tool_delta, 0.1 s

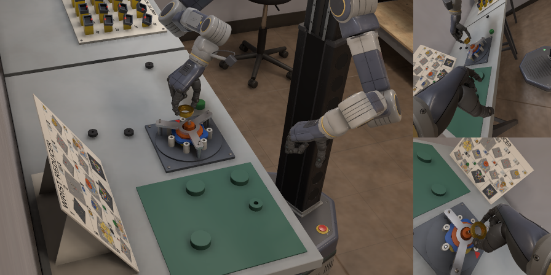R -23 1006 1383, -1 100 -2, -77 -2 -64, 27, tips 16 17 124, 16 74 125, 6 45 63, -10 42 56, -22 42 51. L 288 993 1172, 0 100 0, 82 0 -57, 50, tips 15 -2 125, 15 -90 125, 6 -44 74, -10 -41 66, -21 -39 60. Base. Camera 1125, 2 63 78, 100 -4 0

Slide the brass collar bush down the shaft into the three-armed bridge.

R514494515501501499485t500513498i501487498m500500500r500500500l501500501 L500500500500500500501t500500500i500500500m500500500l500500499 B500500500
